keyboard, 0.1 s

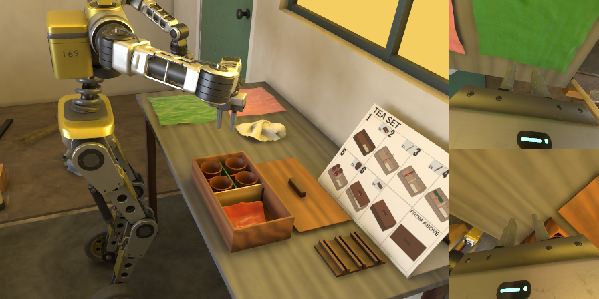R 50 686 1229, 0 100 0, 96 0 -27, 34. L -147 723 1666, 0 100 0, -94 0 -35, 32. Base. Camera 803, 4 53 84, 100 -7 0

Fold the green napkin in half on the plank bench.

R> a2 f3 w18 q3 L> d6 w2
